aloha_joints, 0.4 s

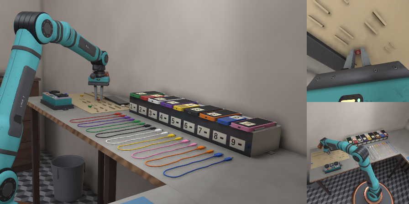R joints -55 20 89 0 71 -19, 504 641 17, 0 0 -100, -96 27 0, 18. Camera 289 -1100 360, 29 94 -20, 96 -29 5
[-0.967, 0.344, 1.561, -0.004, 1.235, -0.326, 0.17]

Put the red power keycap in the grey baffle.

[-0.970, 0.336, 1.551, -0.006, 1.251, -0.313, 0.07]
